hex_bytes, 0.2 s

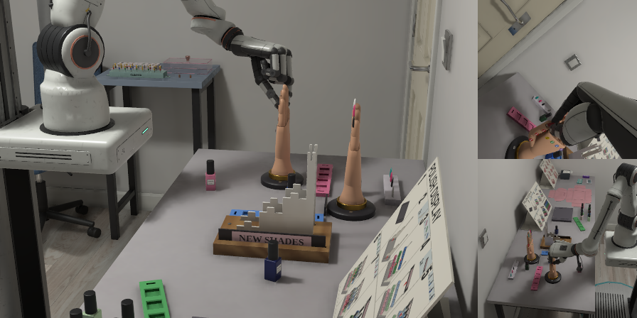R 108 424 1665, 24 89 -38, 92 -33 -20, 0, tips 20 56 176, 23 75 178, 9 63 89, -14 60 80, -31 59 73. Base. Camera 627, 0 33 94, 100 1 0

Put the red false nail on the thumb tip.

800800800800800800FFF7EC79C8187F386981A800802802800800800800800800800800800
